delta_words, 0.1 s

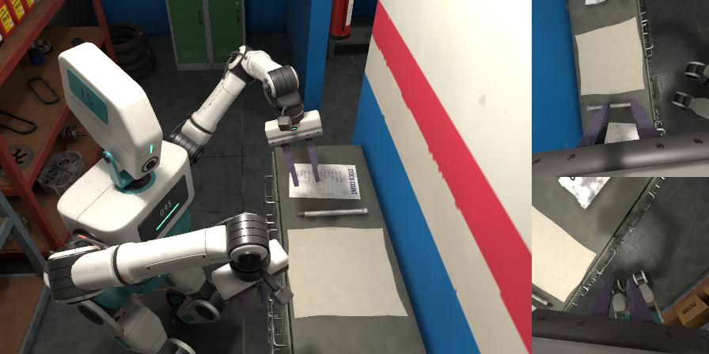R -25 768 430, 1 99 15, -86 8 -50, 26. L 101 745 759, 25 94 -23, -97 25 -6, 42. Base. Camera 914, 0 70 72, 100 0 0

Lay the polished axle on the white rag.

R right 22 down 12 away 2 tipaway 2 cw 6 L right 23 down 21 away 5 tipnear 5 ccw 22 tipleft 1
